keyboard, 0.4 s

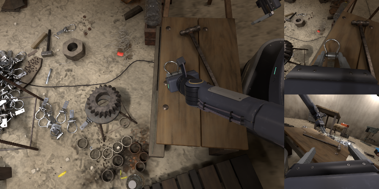R 406 695 640, -87 7 -48, -47 -39 79, 110. L 89 750 372, -19 73 65, 96 0 28, 44. Camera 1142, -6 93 36, 100 6 0

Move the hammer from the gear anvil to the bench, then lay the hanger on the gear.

L> d5 r38 s18 x9
